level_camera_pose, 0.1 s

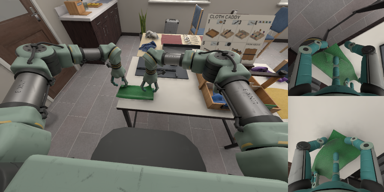R 39 503 456, 0 100 6, -14 6 -99, 51, tips 0 -34 147, 29 17 147, -29 17 147. L -163 503 506, 1 100 6, 13 -6 99, 51, tips 0 34 147, 29 -17 147, -29 -17 147. Base. Head 5 52. Camera 530, 0 79 61, 100 0 0
R510626364500600506486506401051t500500500i500500500m500500500 L459626377501600506513494599051t500500500i500500500m500500500 B500500500 E500500

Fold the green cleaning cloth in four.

R510626365501600508486508401056t500498500i502501500m498501500 L459626377501600508513492599056t500501500i501499500m498499500
